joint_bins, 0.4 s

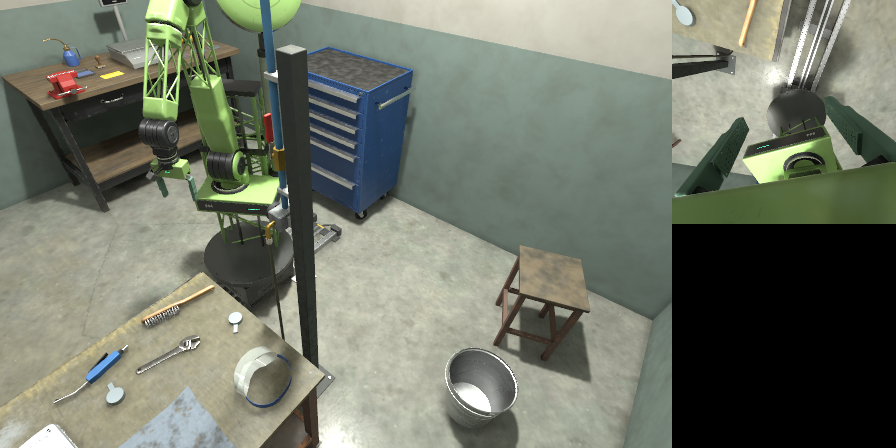R joints 5 1 145 0 34 -1, 413 -33 941, 0 0 -100, -8 -100 0, 104. Torso joints 471. Base. Camera 1406 622 1744, -75 -7 -66, -11 99 1

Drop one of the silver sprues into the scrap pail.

128 155 103 128 126 115 255 128 128 128 128
